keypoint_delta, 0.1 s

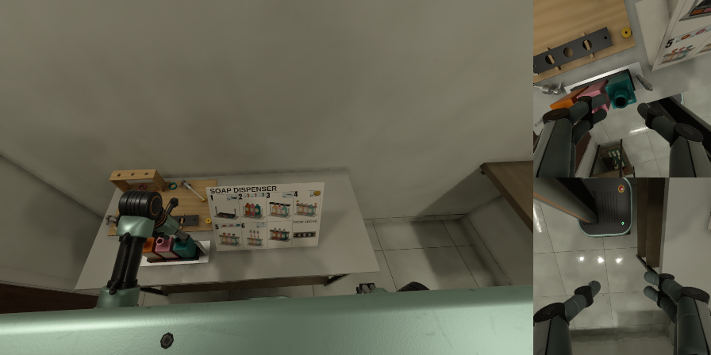R 299 727 21, 0 100 0, -5 0 100, 59, tips 0 -39 145, 12 38 146, -12 38 146. L -304 684 225, -1 100 0, 95 1 -32, 42, tips 0 30 146, 12 -29 146, -12 -29 147. Base. Camera 1685, 0 83 56, 100 0 0

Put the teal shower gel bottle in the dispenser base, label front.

R500500500500500495500500504t500500500i500501500m500501500 L498500499494499483512500517t500500500i500500500m500500500
